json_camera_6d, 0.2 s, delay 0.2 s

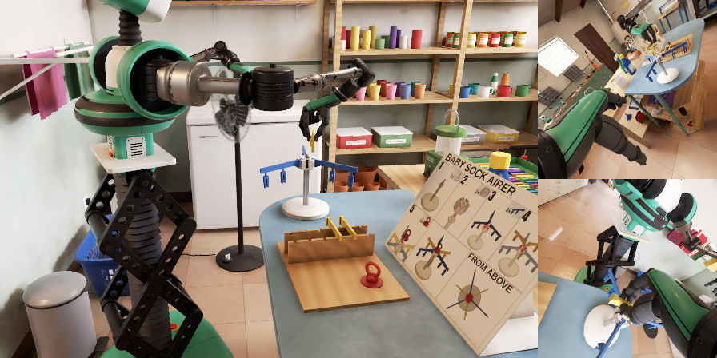R 127 -123 1250, -11 94 33, -97 -17 16, 2, tips 15 38 124, 24 54 126, 6 55 126, -10 43 56, -22 42 51. L -84 -336 1700, 20 96 18, -75 3 67, 96, tips 15 12 123, 21 -106 124, 4 -106 125, -13 -107 122, -28 -104 102. Base. Camera 585, -1 -94 -35
{"right": {"position": [0.127, -0.123, 1.250], "rotation": [-0.206, 0.303, -0.930, -0.972, -0.171, 0.160], "gripper": 0.002, "thumb": [0.015, 0.038, 0.124], "index": [0.024, 0.054, 0.126], "middle": [0.006, 0.055, 0.126], "ring": [-0.010, 0.043, 0.056], "little": [-0.022, 0.042, 0.051]}, "left": {"position": [-0.084, -0.336, 1.700], "rotation": [-0.636, 0.267, -0.725, -0.745, 0.032, 0.666], "gripper": 0.096, "thumb": [0.015, 0.012, 0.123], "index": [0.021, -0.106, 0.124], "middle": [0.004, -0.106, 0.125], "ring": [-0.013, -0.107, 0.122], "little": [-0.028, -0.104, 0.102]}, "base": [0.000, 0.000, 0.000]}

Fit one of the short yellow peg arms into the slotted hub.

{"right": {"position": [0.097, -0.137, 1.291], "rotation": [0.473, 0.256, -0.843, -0.878, 0.064, -0.474], "gripper": 0.000, "thumb": [0.016, 0.050, 0.120], "index": [0.022, 0.047, 0.123], "middle": [0.006, 0.051, 0.123], "ring": [-0.010, 0.043, 0.056], "little": [-0.021, 0.042, 0.051]}, "left": {"position": [-0.084, -0.335, 1.700], "rotation": [-0.636, 0.267, -0.725, -0.745, 0.033, 0.666], "gripper": 0.096, "thumb": [0.015, 0.012, 0.123], "index": [0.021, -0.106, 0.124], "middle": [0.004, -0.106, 0.125], "ring": [-0.013, -0.107, 0.122], "little": [-0.028, -0.104, 0.102]}, "base": [0.000, 0.000, 0.000]}
